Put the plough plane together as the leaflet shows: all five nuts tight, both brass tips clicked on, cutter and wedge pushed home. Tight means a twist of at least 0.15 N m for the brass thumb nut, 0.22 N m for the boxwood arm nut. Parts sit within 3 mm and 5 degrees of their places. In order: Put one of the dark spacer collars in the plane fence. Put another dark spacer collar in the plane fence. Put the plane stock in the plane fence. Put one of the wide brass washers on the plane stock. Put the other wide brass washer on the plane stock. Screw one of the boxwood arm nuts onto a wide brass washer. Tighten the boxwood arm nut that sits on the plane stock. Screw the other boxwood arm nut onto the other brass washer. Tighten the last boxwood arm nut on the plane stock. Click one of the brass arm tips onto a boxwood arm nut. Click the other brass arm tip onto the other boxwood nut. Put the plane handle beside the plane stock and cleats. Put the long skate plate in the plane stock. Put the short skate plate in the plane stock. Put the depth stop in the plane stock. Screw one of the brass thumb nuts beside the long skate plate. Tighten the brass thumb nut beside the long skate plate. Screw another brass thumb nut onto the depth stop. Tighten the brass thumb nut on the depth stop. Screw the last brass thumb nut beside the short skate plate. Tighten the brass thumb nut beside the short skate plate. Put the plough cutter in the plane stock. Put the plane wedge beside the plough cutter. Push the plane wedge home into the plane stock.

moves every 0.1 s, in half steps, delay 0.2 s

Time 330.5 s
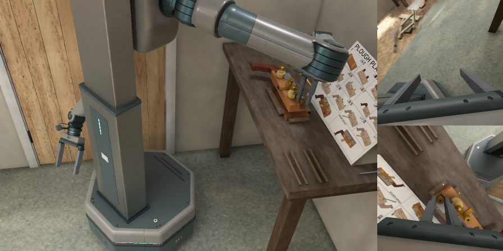C543 R625741550500600500420500560020e600644474 L366867563481577439422526557128e421742607

R498498500500508500500
R498498500500546500500
R498498500500592500500
R498498500500626500500e502496502
R496498500500638500500
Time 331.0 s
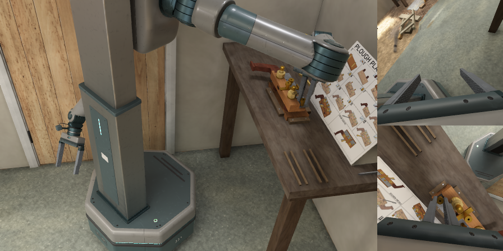C543 R625741550500600500425500566020e600644474 L366867563481577439422526557128e421742607

R496498500500642500500
R496498500500644500500
R496498500500646500500
R496498500500646500500
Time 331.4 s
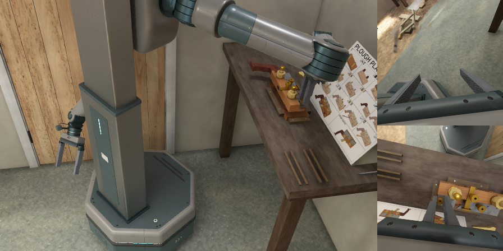C543 R625741549500600500489500599020e600644474 L366867563481577439422526557128e421742607

R496498500500646500500
R496498500500644500500
R496498500500644500500
R496498502500644500500e502496502
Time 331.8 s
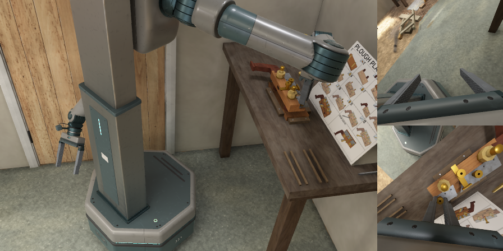C543 R625741549500600500567500574020e600644474 L366867563481577439422526557128e421742607

R498498502500646500500
R498498502500646500500
R498498502500646500500
R498498502500646500500
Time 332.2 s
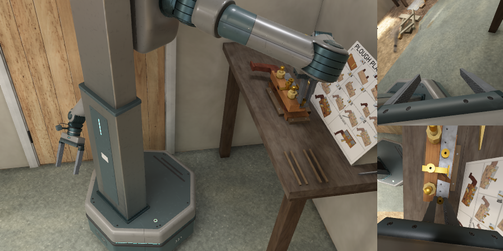C543 R625741549500600500600500500020e600644474 L366867563481577439422526557128e421742607

R498498502500646500500
R498498502500644500500
R498498502500644500500
R498498500500644500500
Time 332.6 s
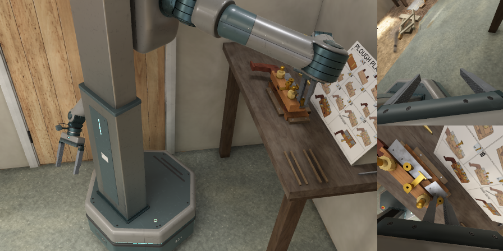C543 R625741549500600500567500426020e600645474 L366867563481577439422526557128e421742607

R498498500500646500500
R500498500500646500500e502496502
R500498500500646500500
R500498500500646500500
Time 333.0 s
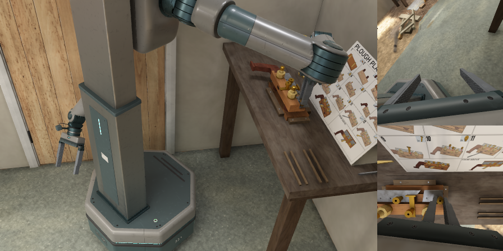C543 R625741549500600500490500400020e600645473 L366867563481577439422526556128e421742607

R500498500500644500500
R498498500500638500500
R498498500500598500500
R498498500500554500500
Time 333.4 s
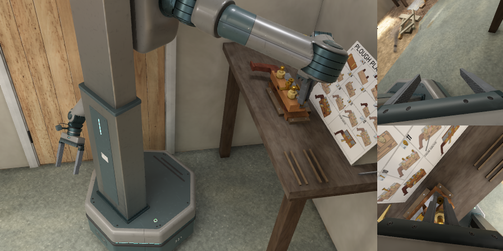C543 R625741550500600500419500441020e600645474 L366867563481577439422526556128e421742607

hold
hold
hold
hold
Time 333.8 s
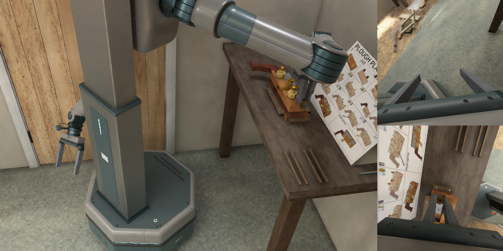C543 R625741550500600500402500480020e600645474 L366867563481577439422526556128e421742607

R498498500500500500510
R498498498500500500509
hold
hold
